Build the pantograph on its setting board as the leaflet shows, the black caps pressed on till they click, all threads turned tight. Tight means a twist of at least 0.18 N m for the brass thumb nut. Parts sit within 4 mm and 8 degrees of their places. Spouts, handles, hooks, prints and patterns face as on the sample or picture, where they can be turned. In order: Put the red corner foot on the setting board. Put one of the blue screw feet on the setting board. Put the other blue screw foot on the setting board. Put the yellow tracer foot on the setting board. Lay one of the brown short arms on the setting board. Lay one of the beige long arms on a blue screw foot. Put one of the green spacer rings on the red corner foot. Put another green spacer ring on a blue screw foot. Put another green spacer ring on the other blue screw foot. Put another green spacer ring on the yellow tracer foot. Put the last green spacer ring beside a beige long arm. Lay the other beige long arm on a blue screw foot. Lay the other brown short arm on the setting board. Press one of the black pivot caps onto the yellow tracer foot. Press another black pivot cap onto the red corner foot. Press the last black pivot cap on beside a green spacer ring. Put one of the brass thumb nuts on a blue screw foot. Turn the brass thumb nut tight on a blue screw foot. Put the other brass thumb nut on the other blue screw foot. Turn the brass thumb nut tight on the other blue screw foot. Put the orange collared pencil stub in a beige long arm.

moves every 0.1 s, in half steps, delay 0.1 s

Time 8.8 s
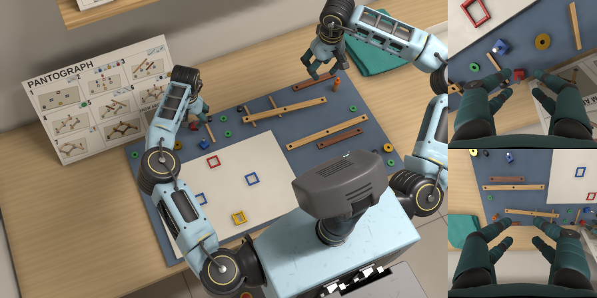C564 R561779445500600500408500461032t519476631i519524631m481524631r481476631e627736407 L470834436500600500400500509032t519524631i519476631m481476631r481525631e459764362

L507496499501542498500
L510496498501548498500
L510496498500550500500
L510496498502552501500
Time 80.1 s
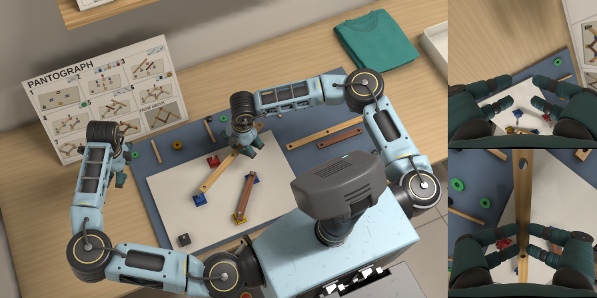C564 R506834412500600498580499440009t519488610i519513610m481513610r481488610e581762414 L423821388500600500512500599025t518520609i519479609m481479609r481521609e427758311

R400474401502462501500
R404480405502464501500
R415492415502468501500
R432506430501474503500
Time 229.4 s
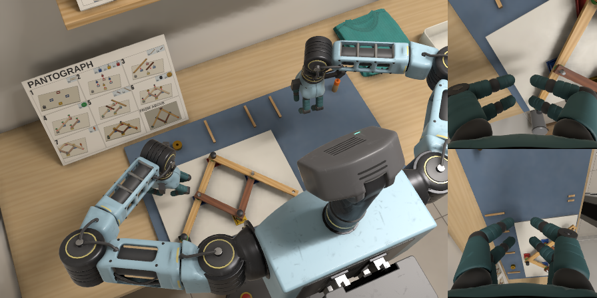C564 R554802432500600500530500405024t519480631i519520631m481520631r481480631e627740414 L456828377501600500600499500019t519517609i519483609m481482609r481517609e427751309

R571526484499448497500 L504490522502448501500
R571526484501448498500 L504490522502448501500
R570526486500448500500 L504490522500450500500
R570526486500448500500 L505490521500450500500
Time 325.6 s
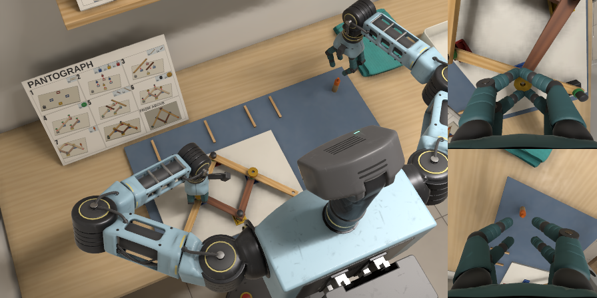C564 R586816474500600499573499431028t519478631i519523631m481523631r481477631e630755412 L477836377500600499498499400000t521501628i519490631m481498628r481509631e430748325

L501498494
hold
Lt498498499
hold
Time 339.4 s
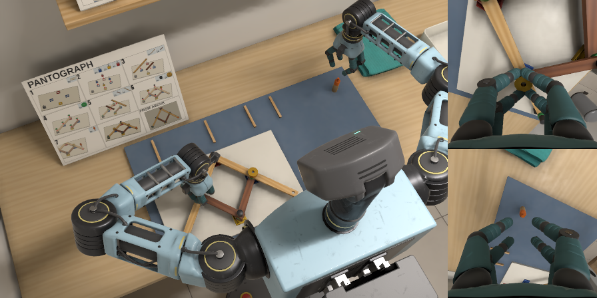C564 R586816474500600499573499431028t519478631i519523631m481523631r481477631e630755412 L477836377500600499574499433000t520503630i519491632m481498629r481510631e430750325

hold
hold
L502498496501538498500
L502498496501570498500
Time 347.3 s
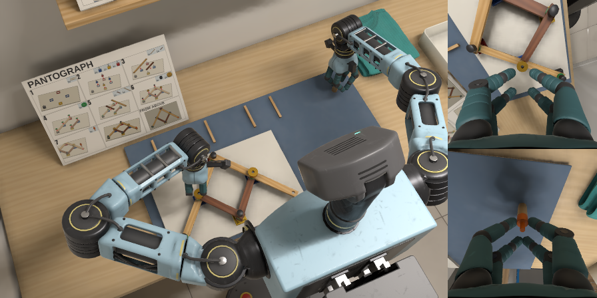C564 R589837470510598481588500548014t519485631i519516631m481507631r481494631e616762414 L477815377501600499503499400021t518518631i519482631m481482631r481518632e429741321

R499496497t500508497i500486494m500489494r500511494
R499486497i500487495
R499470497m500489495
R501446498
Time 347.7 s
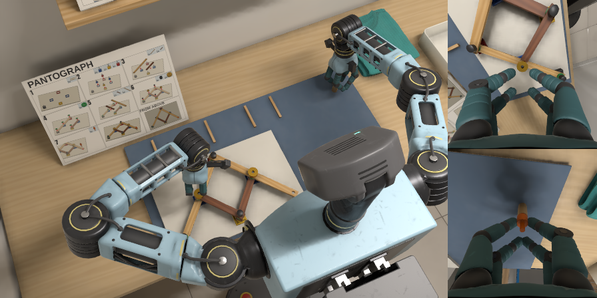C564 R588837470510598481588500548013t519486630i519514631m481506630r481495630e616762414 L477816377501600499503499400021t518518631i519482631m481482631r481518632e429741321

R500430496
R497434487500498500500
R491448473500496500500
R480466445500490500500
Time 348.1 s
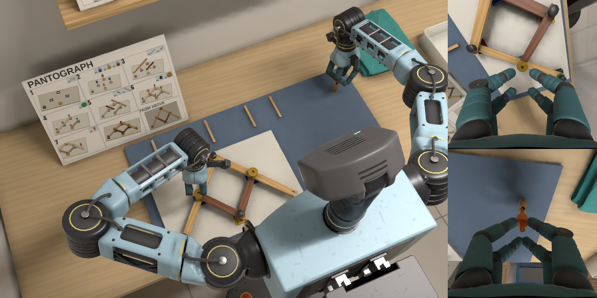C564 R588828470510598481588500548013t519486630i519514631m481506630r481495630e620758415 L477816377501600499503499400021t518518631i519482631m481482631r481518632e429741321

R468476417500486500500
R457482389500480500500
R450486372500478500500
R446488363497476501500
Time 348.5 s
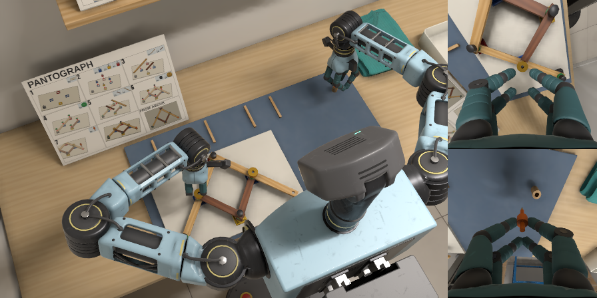C564 R585823462511598482585500553013t519486630i519514631m481506630r481495630e628756412 L477816377501600499503499400021t518518631i519482631m481482631r481518632e429741321

R443490359497476501500
R444492358497474501500
R444492358497474501500
R444492358497474501500
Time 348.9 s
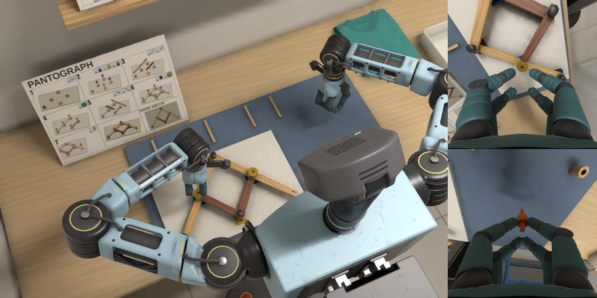C564 R575821439514598485576499565013t519486630i519514631m481506630r481495630e634756410 L477815377501600499503499400021t518518631i519482631m481482631r481518632e429741321

R444492358497476501500
R443492359497476501500
R443492359497476501500
R443492359498474499500
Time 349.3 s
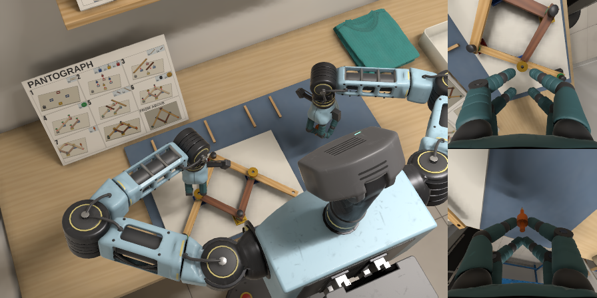C564 R566820417516598487567500575013t519486630i519514631m481506630r481495630e633758410 L477815377501600499503499400021t518518631i519482631m481482631r481518632e429741321

R443492359498474499500
R444492362497476501500e421520519
R448494368497476501500
R454498383497480501500
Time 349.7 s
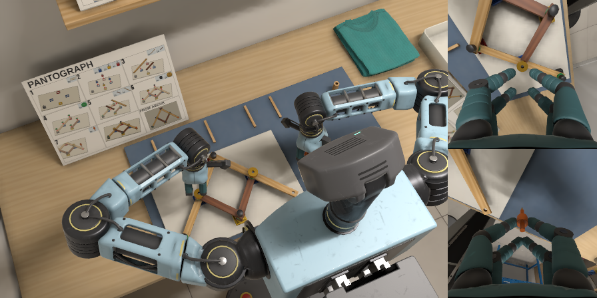C564 R558819398518598489557499582012t519486630i519514631m481506630r481495630e623762413 L477816377501600499503499400021t518518631i519482631m481482631r481518632e429741321

R462504402497482501500
R473512433
R486516462
R496514482
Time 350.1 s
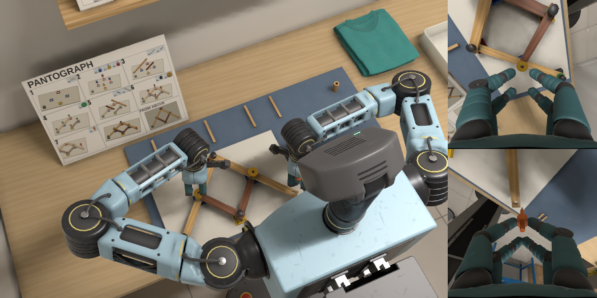C564 R550819379519598490547500588012t519486630i519514631m481506630r481495630e610765414 L477816377501600499503499400021t518518631i519482631m481482631r481518632e429741321

hold
R502504496
hold
hold
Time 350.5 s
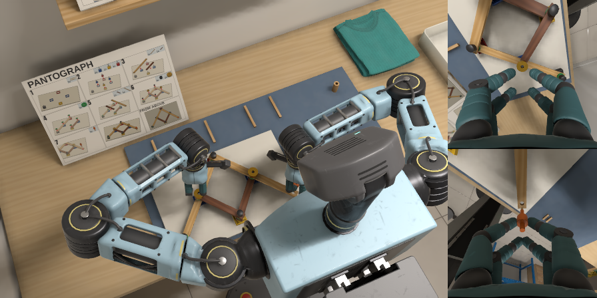C564 R550821377519598489546501589012t519486630i519514631m481506630r481495630e609766414 L477816377501600499503499400021t518518631i519482631m481482631r481518632e429741321

hold
hold
hold
R503500499
R504500500
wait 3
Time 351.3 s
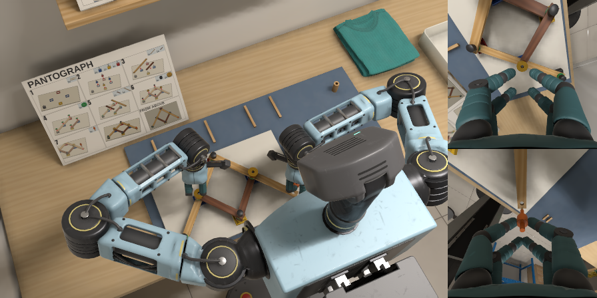C564 R550821377519598489546501589012t519486630i519514631m481506630r481495630e609766414 L477816377501600499503499400021t518518631i519482631m481482631r481518632e429741321

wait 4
R499508497
R496516498
R496520498
R498520499
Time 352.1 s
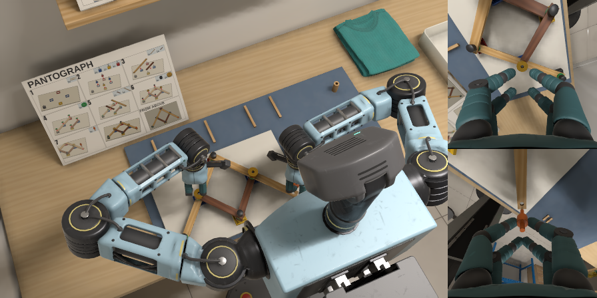C564 R550822377519598489546501589012t519486630i519514631m481506630r481495630e609767414 L477816377501600499503499400021t518518631i519482631m481482631r481518632e429741321

R501520498
R503518499
R503518499
R503516499
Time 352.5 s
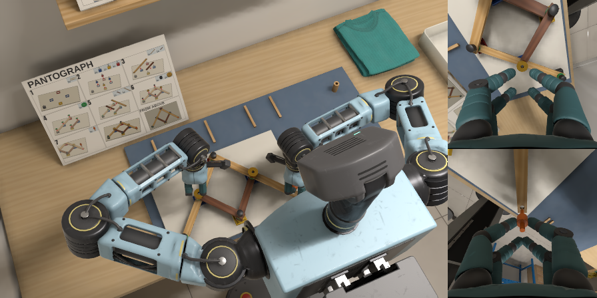C564 R549826377519598489546501589012t519486630i519514631m481506630r481495630e609768413 L477816377501600499503499400021t518518631i519482631m481482631r481518632e429741321

R501512498
hold
hold
hold
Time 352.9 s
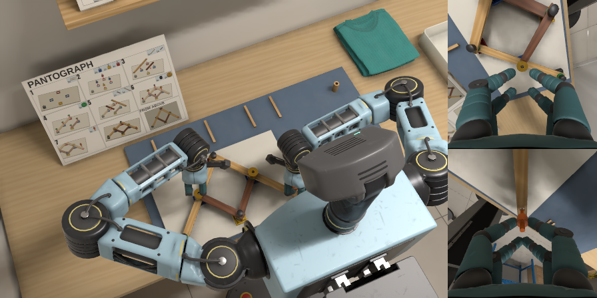C564 R549828377519598489546501589012t519486630i519514631m481506630r481495630e609769413 L477816377501600499503499400021t518518631i519482631m481482631r481518632e429741321

hold
R503508499
R503518499
R501528498
R501532498
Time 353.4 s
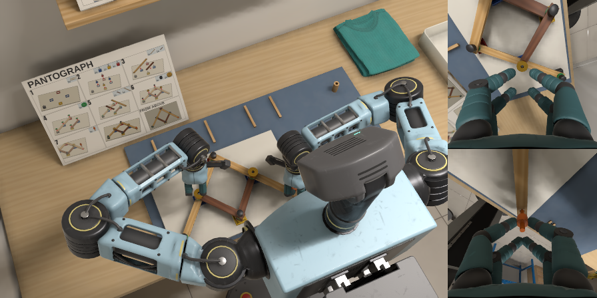C564 R549830377519598489546501589012t519486630i519514631m481506630r481495630e609769413 L477816377501600499503499400021t518518631i519482631m481482631r481518632e429741321

R501530498
R502524496
R501516498
R501508498
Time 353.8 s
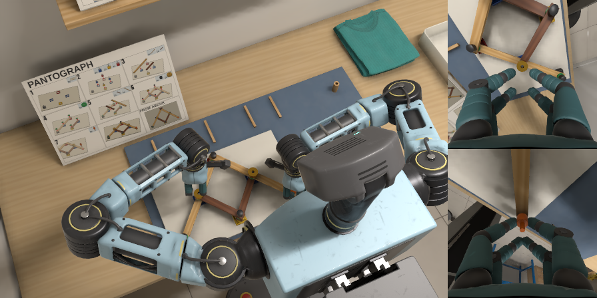C564 R549834377519598489546501589012t519486630i519514631m481506630r481495630e609771412 L477816377501600499503499400021t518518631i519482631m481482631r481518632e429741321

hold
hold
hold
Rt500504499i500493498m500494498r500505498 L494496495
R501498498t499500500i500499500m500501500r500501500 L484492487
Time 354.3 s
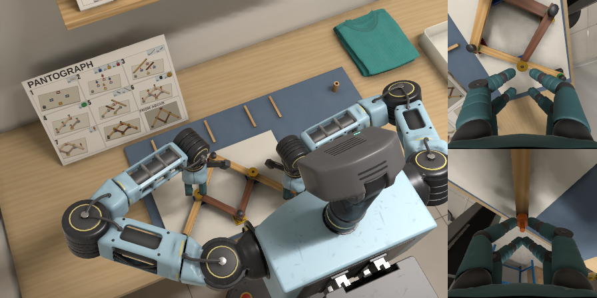C564 R549835377519598489546501589013t519486630i519514631m481506630r481495630e609771412 L477816377501600499503499400021t518518631i519482631m481482631r481518632e429741321

R501486498t500498500i500502500m500502500r500498500 L463486475
R503472499t500496500i500504500m500504500r500496500 L446480461
R507452508t501492500i500508500m500512500r500487500 L428474448
R513436518501500503500m500512500r500487500 L417472443
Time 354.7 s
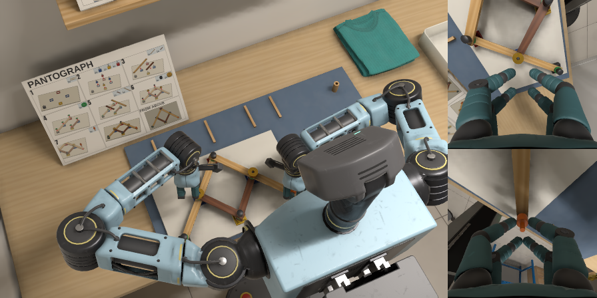C564 R549832377518598489546501589018t518483631i519517631m481509631r481492630e609771412 L471813373501600500503500400021t518518631i519482631m481482631r481518632e427741314

R526430538502500505500t500498500i500503499 L418472441
R537430559504500509500r500494500 L424478446
R553436581505500512500i500499499m500503500 L441486457
R564440595509500513500i500499500 L459494470
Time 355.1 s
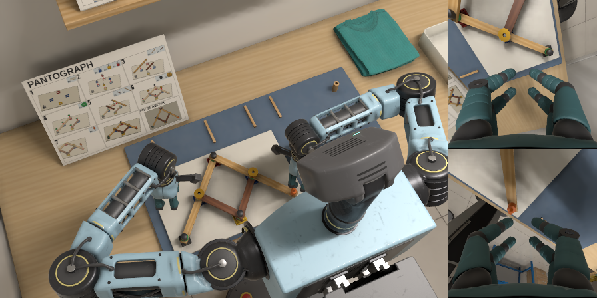C564 R553822383515598491546501589027t519479631i519522631m481520631r481480631e615765414 L458809364501600500503500400021t518518631i519482631m481482631r481518632e427742297

R572444601510500516500
R579446598510500516500 L491500491
R582452577511500514500
R580458549509500513500
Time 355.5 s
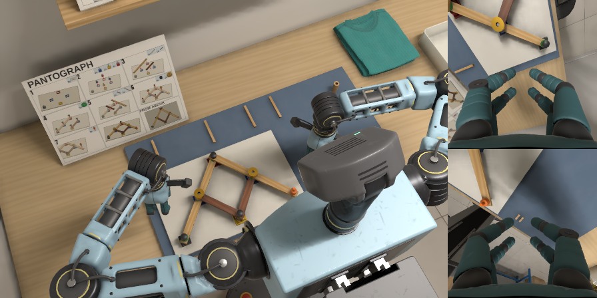C564 R564813399506600495546502589025t519479631i519521631m481521631r481479631e634757410 L454809362501600500503500400021t518518631i519482631m481482631r481518632e428743290

R566474524
R548490511505500507500
R528500503
R513502500
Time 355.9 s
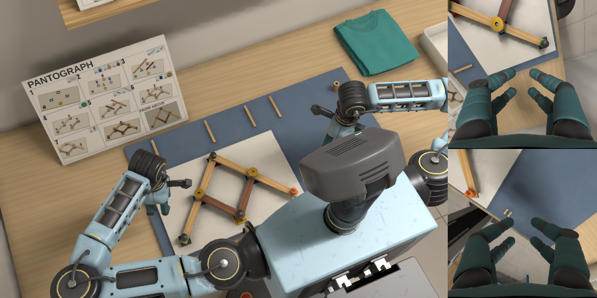C564 R573809404500600499546501589025t519479631i519521631m481521631r481479631e649751401 L454809361501600500503500400021t518518631i519482631m481482631r481518632e428743290

hold
hold
hold
hold
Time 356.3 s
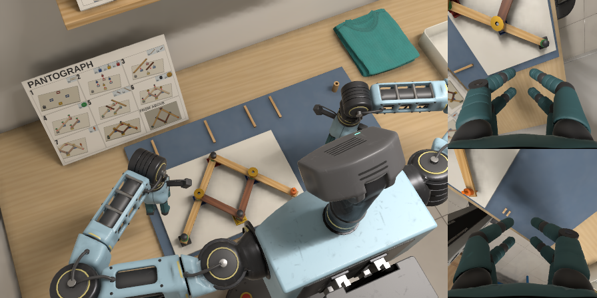C564 R574809404500600499546501589025t519479631i519521631m481521631r481479631e651751399 L454809361501600500503500400021t518518631i519482631m481482631r481518632e428743290

hold
hold
hold
hold
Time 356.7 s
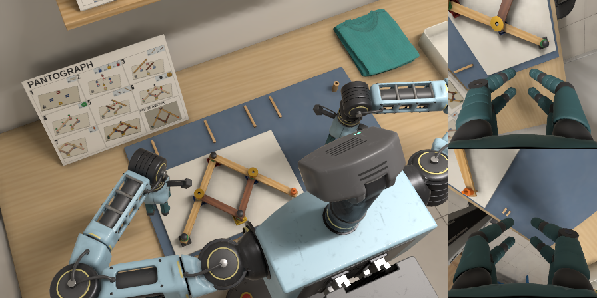C564 R574809404500600499546501589025t519479631i519521631m481521631r481479631e651751399 L454809361501600500503500400021t518518631i519482631m481482631r481518632e428743290

hold
hold
hold
hold
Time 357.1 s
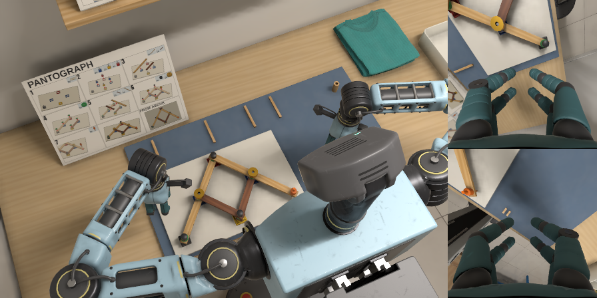C564 R574809404500600499546501589025t519479631i519521631m481521631r481479631e651751399 L454809361501600500503500400021t518518631i519482631m481482631r481518632e428743290

done
